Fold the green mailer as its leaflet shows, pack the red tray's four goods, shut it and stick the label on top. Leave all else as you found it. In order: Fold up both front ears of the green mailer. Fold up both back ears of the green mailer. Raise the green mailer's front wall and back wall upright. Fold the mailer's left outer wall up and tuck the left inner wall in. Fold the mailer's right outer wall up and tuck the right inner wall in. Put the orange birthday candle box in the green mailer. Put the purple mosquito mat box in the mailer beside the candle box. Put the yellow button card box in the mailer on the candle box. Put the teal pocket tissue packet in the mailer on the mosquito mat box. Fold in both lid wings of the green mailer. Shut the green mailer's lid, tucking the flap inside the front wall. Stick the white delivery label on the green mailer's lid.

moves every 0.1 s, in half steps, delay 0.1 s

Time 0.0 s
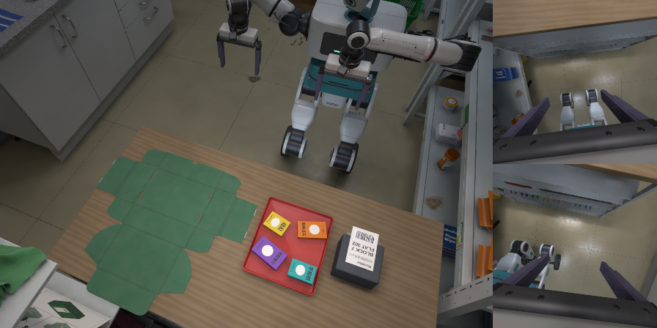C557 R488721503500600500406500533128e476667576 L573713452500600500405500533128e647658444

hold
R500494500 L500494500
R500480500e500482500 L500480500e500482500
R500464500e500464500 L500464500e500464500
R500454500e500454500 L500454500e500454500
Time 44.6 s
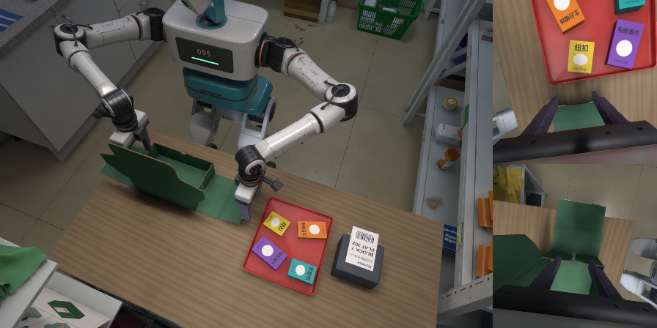C557 R408735408500600498537502593068e360663467 L500748371503600499463500407084e560670411

L468470509
L465470511
L462470510
L458474512
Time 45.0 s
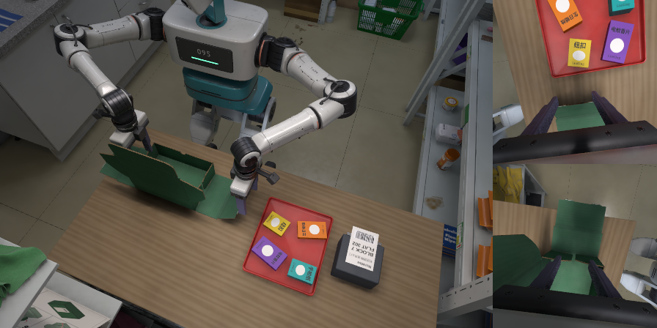C557 R408735408500600498537502593068e360663467 L497741372502600499463500407084e559667411

L462482510e485484497
R495544503 L481512504
R494540501 L498540497
R495538498 L502536495
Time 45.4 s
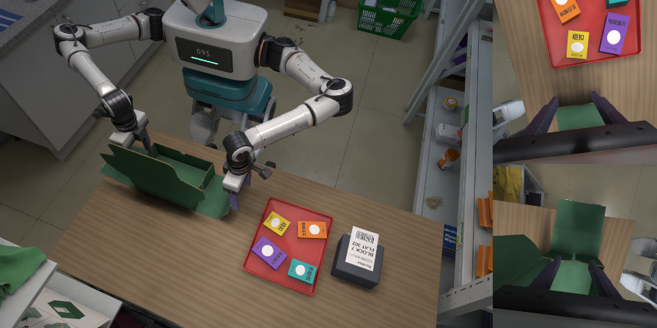C557 R408735408500600498537502593069e360663467 L492740374501600500463500407084e557666410

hold
L496506497
hold
L495508498
L480526505
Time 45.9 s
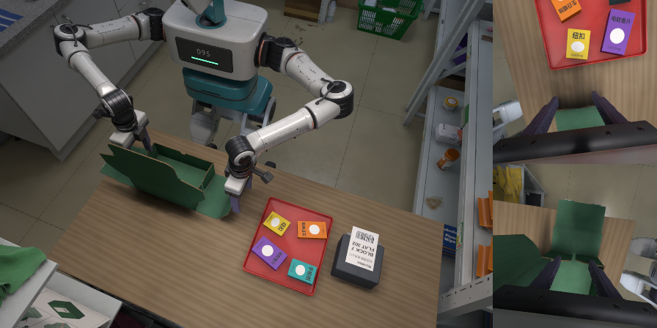C557 R408735408500600498537502593069e361663467 L492742374500600500463500407084e557667410

L463542512
L455542514
L453532515
L465526511
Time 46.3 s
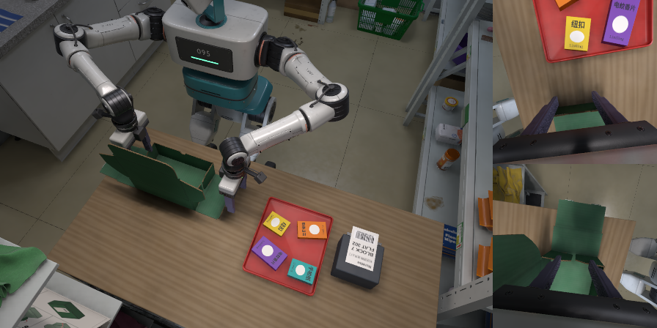C557 R408735408500600498537502593069e361663467 L487747376500600500463500407084e553668407

L473500506
L478484506
L473470506500500504500
L470464508493506508500
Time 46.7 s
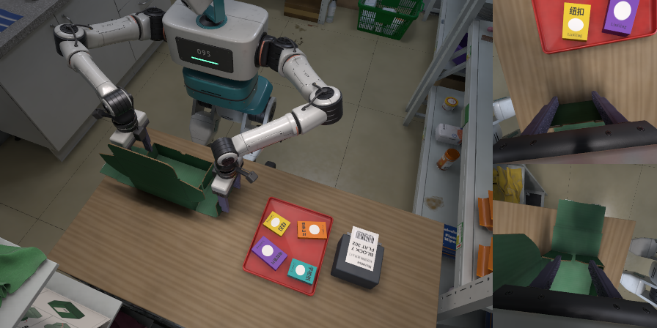C557 R408735408499600498537502593069e361663467 L483748378502600499463500407084e549668406

L468466509486510512500e516476512
L470476508484514513500
L473486506487518510500
L475490505489520509500
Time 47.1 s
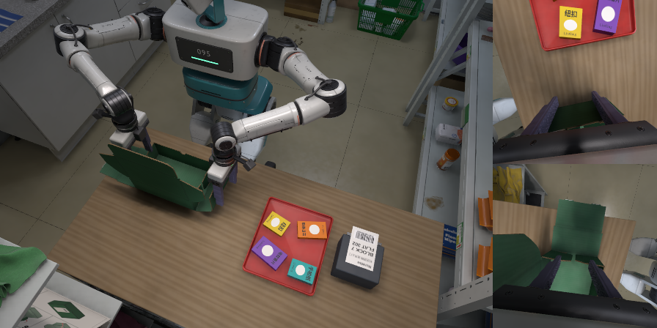C557 R408735408500600498537502593069e361663467 L479740379495599488458487410084e552663409

L478492506489520509500
L478492506491520509500
L475492505493520508500
L475492505492518507500
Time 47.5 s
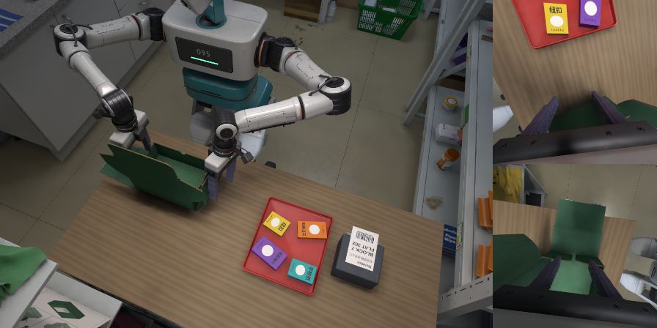C557 R408735408500600498537502593069e360663467 L475738380488597481448477417084e555663410

L475492505491518508500
L464494506488520511500
L453498510488518511500
L455502514492508507500
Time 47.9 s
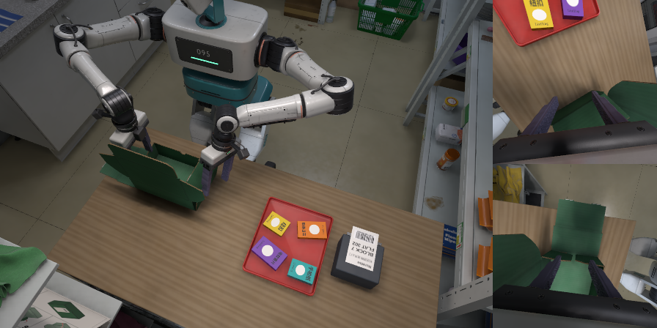C557 R408735408500600498537502593069e360663467 L468735382478594474439466429084e556664410

L463504512498498501500
L471506509
hold
hold
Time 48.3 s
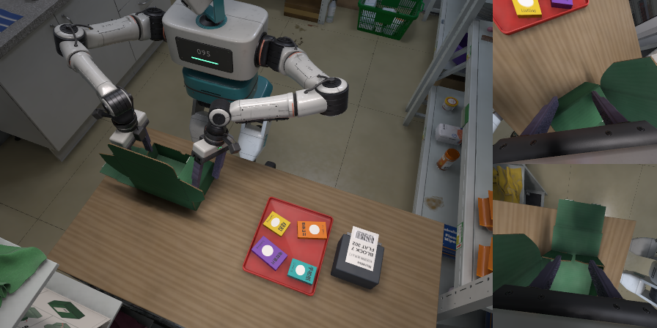C557 R408735408500600498537502593069e361663467 L462735384476593471439462430084e552663408

hold
L490508499503516498500
L482508501505530497500
L480514502506534494500
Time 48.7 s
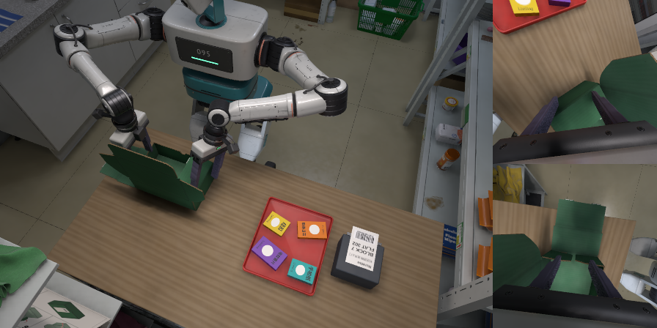C557 R408735408500600498537502593069e361663467 L461735384475593472436463433084e552663408

L484522500507530492500e480502493
L490526499511518487500
L496528500514504483500
L500528500514496483500
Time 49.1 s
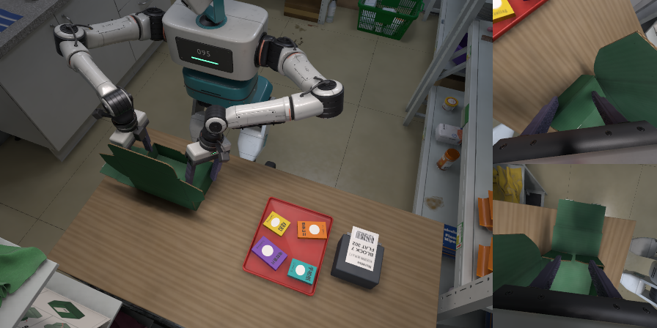C557 R408735408500600498537502593069e361663467 L458737385475595482422469445084e548664407

L502528499508496486474
L500526496488514484500
L496520489470534483460
L494514481459546484460
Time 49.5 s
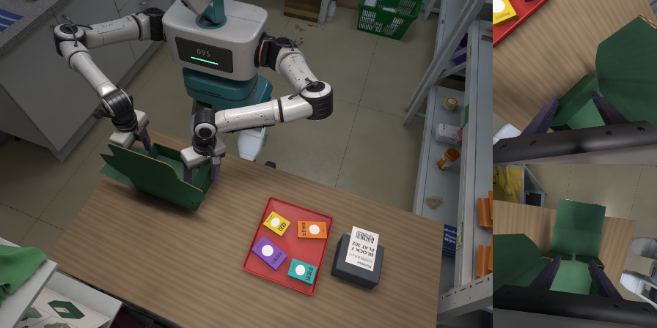C557 R408735408500600498537502593069e361663467 L458740385486597483417479448084e541663405

L489512472456548490468
L483512466455548493500
L483520461452544492490
R496540505 L485528460450540489490
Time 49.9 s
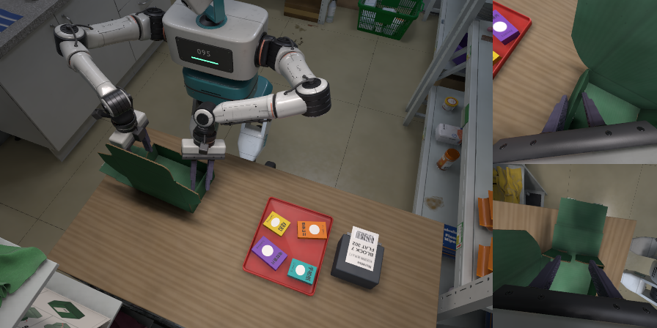C557 R408735407500600498537502593070e361663466 L457741381482587454403478496032e540661406

L487536461451538486500
L486540458449534483500e465520487
L488538458451530482500e456524488
L498526467465516490500e472522491
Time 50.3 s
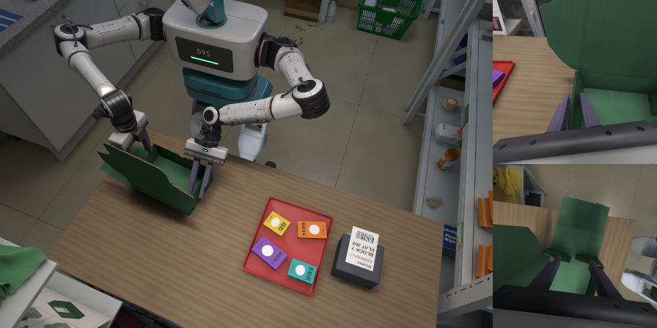C557 R407735407500600498538502593070e361663467 L453744375471567432406493533026e535663404

L508516477484502495500e490516494
Le496506497
hold
R498502497500500500500 L498504497500500500500
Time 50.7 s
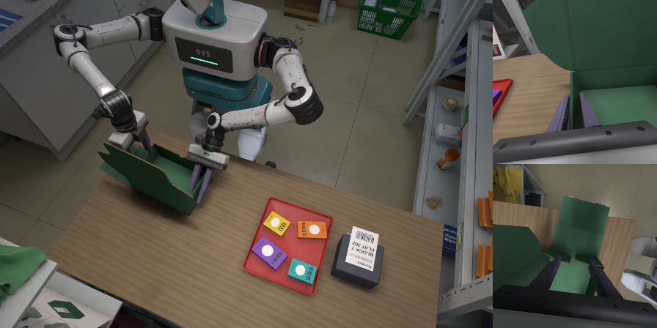C557 R407735407501600498538502593070e360663467 L453746373468560426408499539025e534665403

hold
L503502496
R500504500
hold
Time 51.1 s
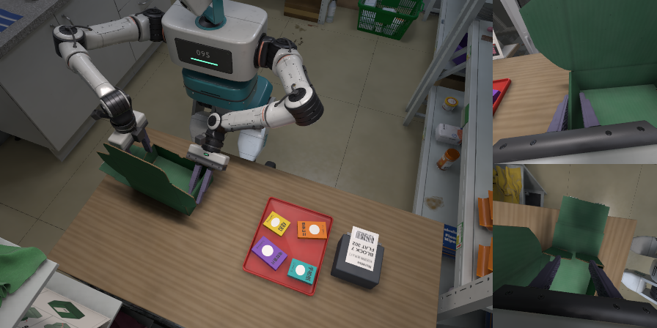C557 R407735407501600498538502593070e360663467 L452746373467560427408499540025e534665403

hold
R498522505503498501500 L505502493503496496500
R499536510505498502500 L507502492503494496500
R500540512 L509502488496494497500
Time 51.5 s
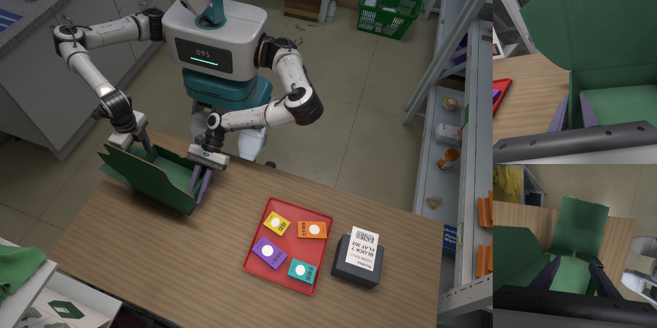C557 R407735407501600498538502593070e360663467 L453746373469561427408499539025e534665403

L513506486493496499500
L510504485
L508502486497496499475
hold
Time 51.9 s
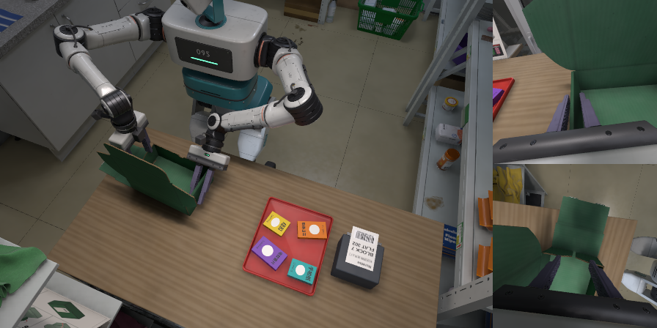C557 R407735407500600498538502593070e361663466 L453746373469559426407500538025e534666403

L507502487
hold
hold
hold
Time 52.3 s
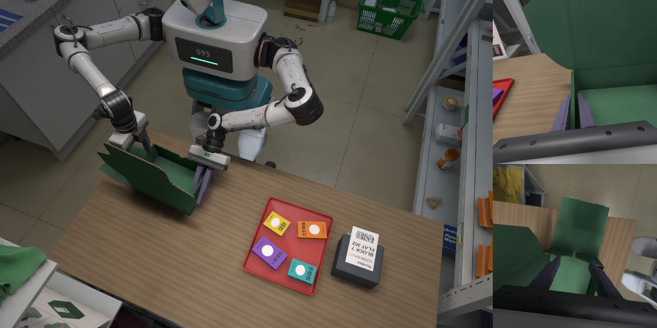C557 R407735407500600498537502593070e361663466 L453746373467559426408499540013e535666403

hold
hold
hold
hold
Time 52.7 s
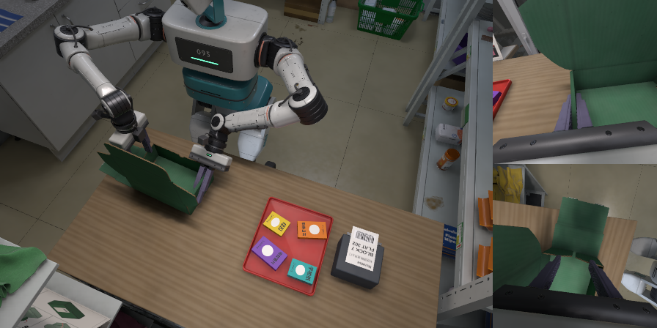C557 R407735407500600498537502593070e361663466 L454746373466559427409499542009e537666404

L503508485497486499505
L503514485
L503520485
L503526485
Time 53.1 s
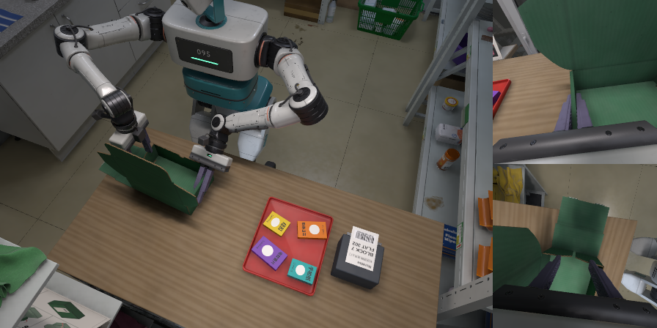C557 R407735407500600498537502593070e361663466 L454747373465560427409499542009e537666404

L505534484
L506542485498486497505
R497538511 L506550485
R499538510 L508552486
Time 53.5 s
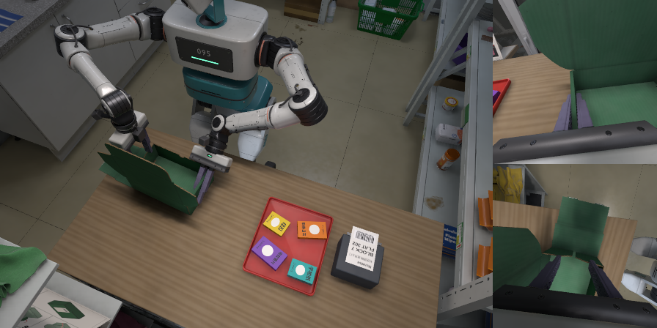C557 R407735407500600498537502593070e361663466 L454747373465558427409498542010e537667403

L509546488502486495505
L508540489502486495500
hold
hold
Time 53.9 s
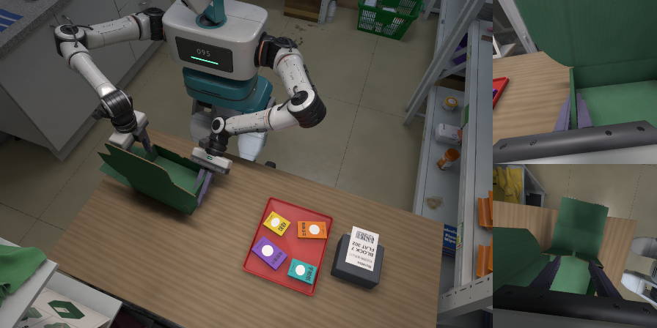C557 R407735407500600498537502593069e361663466 L453750373465559427409498542010e536669403

L508536489499486494490
hold
hold
hold
L509538488
